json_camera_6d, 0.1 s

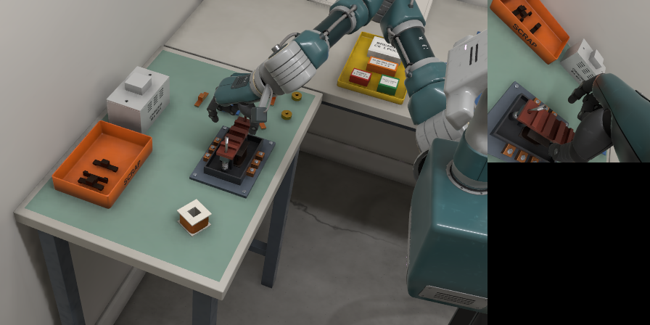R -21 -80 1287, 0 56 83, -93 -32 21, 45, tips 15 6 124, 15 87 126, 7 44 75, -10 40 66, -22 39 59. Base. Camera 977, 7 -70 -71
{"arm": {"position": [-0.021, -0.080, 1.287], "rotation": [-0.378, 0.770, -0.515, -0.926, -0.315, 0.209], "gripper": 0.045, "thumb": [0.015, 0.006, 0.124], "index": [0.015, 0.087, 0.126], "middle": [0.007, 0.044, 0.075], "ring": [-0.010, 0.040, 0.066], "little": [-0.022, 0.039, 0.059]}, "base": [0.000, 0.000, 0.000]}

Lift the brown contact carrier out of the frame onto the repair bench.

{"arm": {"position": [-0.019, -0.072, 1.296], "rotation": [-0.378, 0.771, -0.513, -0.926, -0.311, 0.214], "gripper": 0.045, "thumb": [0.015, 0.006, 0.124], "index": [0.015, 0.088, 0.126], "middle": [0.007, 0.044, 0.075], "ring": [-0.010, 0.040, 0.066], "little": [-0.021, 0.039, 0.060]}, "base": [0.000, 0.000, 0.001]}
